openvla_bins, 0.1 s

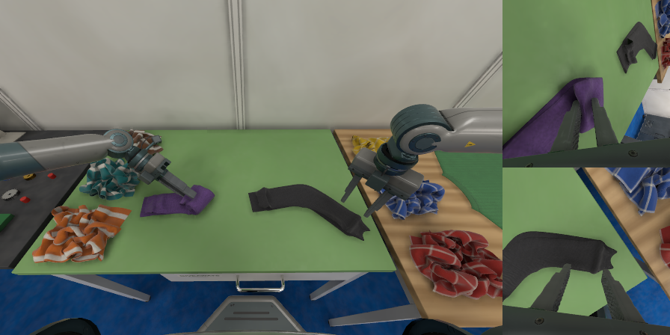R 298 105 526, 0 67 74, 71 52 -47, 56. L -208 94 632, 68 63 37, 66 -32 -68, 20. Base. Head 0 48. Camera 1370, 0 -67 -75

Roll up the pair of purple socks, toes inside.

128 128 128 128 128 128 112 128 127 127 128 128 128 56 128 128 128 128 128
